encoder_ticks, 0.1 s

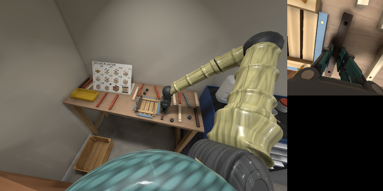R joints 128 61 11 121 83 43 -86, 528 -446 25, 0 0 -100, -68 -73 0, 21. Torso joints 792. Base. Head -27 46. Camera 122 -38 782, 62 -32 -72, -45 -89 0
3507,2743,2168,3425,2988,2536,1065,21,792,0,0,2048,1740,2572

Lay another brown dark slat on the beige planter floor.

3541,2748,2158,3435,3005,2552,1053,0,792,0,0,2048,1741,2572
